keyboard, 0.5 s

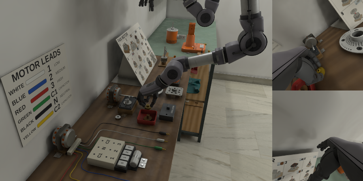R 64 229 1421, -13 99 3, -52 -9 85, 96, tips 15 -12 123, 26 105 124, 5 106 125, -16 106 122, -40 102 103. L 58 589 911, -2 100 0, 96 2 -28, 20, tips 15 -29 124, 22 -64 125, 5 -64 125, -11 -41 66, -27 -38 59. Base. Camera 619, 0 49 87, 100 0 0

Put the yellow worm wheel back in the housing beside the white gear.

L> x10 thumb 0 -7 0 index 0 4 0 middle 0 6 0
